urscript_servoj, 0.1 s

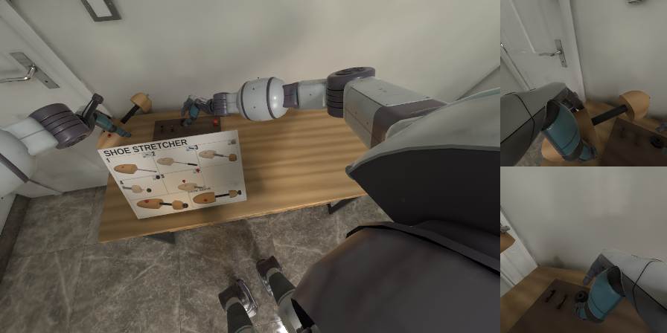R joints 68 39 -85 78 22 -14 108, 817 -85 48, 16 71 -69, 98 -21 1, 27, tips 21 25 153, 22 91 154, 8 54 93. L joints 93 49 -101 105 32 -56 113, 761 157 192, 17 -35 -92, -91 -42 -1, 73, tips 21 -10 154, 31 -102 155, 6 -105 154. Torso joints 532. Base. Camera 129 -32 748, 39 -23 -89, -51 -86 0
servoj([1.1906, 0.6783, -1.4810, 1.3682, 0.3760, -0.2531, 1.8936]) # right
rq_move(197) # right
set_thumb([0.021, 0.025, 0.153]) # right
set_index([0.022, 0.091, 0.154]) # right
set_middle([0.008, 0.054, 0.093]) # right
servoj([1.6186, 0.8486, -1.7648, 1.8403, 0.5581, -0.9716, 1.9677]) # left
rq_move(98) # left
set_thumb([0.021, -0.010, 0.154]) # left
set_index([0.031, -0.102, 0.155]) # left
set_middle([0.006, -0.105, 0.154]) # left
set_torso([0.532])
set_base([0.000, 0.000, 0.0000])

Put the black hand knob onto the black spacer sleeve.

servoj([1.1667, 0.6550, -1.4698, 1.3352, 0.3266, -0.2353, 1.9276]) # right
servoj([1.6173, 0.8498, -1.7647, 1.8412, 0.5577, -0.9700, 1.9688]) # left
rq_move(130) # left
set_thumb([0.025, -0.050, 0.148]) # left
set_index([0.030, -0.077, 0.151]) # left
set_middle([0.005, -0.089, 0.152]) # left
